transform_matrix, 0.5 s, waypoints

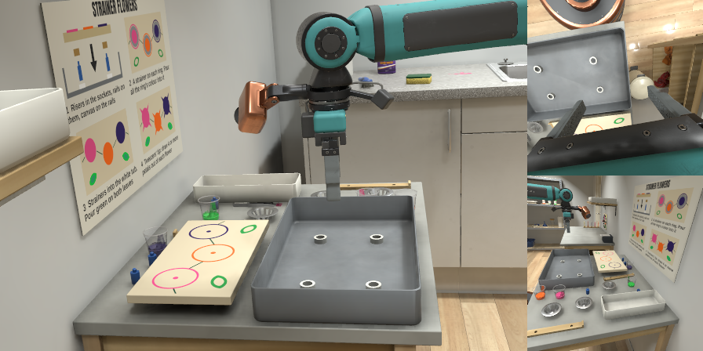R 536 75 235, 0 1 -100, 3 100 1, 110. Camera 543 1062 550, 10 -95 -29, -99 -8 -8
matrix: -1.000 0.029 0.002 0.536 0.029 1.000 0.008 0.075 -0.001 0.008 -1.000 0.235; gripper: 0.110

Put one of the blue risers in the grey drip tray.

matrix: -0.998 0.063 0.000 0.535 0.063 0.998 -0.001 -0.127 0.000 -0.001 -1.000 0.305
